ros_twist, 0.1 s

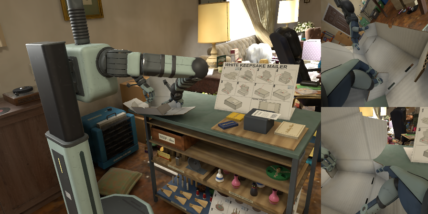R 503 -70 803, -8 73 -68, 97 -9 -21, 81, tips 13 -24 95, 18 98 99, 2 109 94, -12 107 91. L 535 136 777, 8 1 -100, -8 100 1, 0, tips 15 -33 104, 17 -45 105, 3 -40 104, -10 -39 101. Base. Camera -503 -949 1283, 68 65 -35, 66 -74 -9

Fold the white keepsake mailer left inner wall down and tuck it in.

right_twist: {linear: {x: 0.000, y: 0.000, z: 0.000}, angular: {x: 0.00, y: 0.00, z: 0.00}}
right_gripper: {position: 0.081}
right_thumb: {thumb_x: 0.000, thumb_y: 0.028, thumb_z: 0.013}
right_index: {index_x: 0.007, index_y: -0.032, index_z: 0.022}
right_middle: {middle_x: 0.000, middle_y: 0.000, middle_z: 0.000}
right_ring: {ring_x: -0.009, ring_y: 0.006, ring_z: -0.002}
left_twist: {linear: {x: 0.000, y: 0.000, z: 0.000}, angular: {x: 0.00, y: 0.00, z: 0.00}}
left_gripper: {position: 0.000}
left_thumb: {thumb_x: 0.000, thumb_y: 0.000, thumb_z: 0.000}
left_index: {index_x: 0.000, index_y: 0.000, index_z: 0.000}
left_middle: {middle_x: 0.000, middle_y: 0.000, middle_z: 0.000}
left_ring: {ring_x: 0.000, ring_y: 0.000, ring_z: 0.000}
cmd_vel: {linear: {x: 0.000, y: 0.000}, angular: {z: 0.00}}
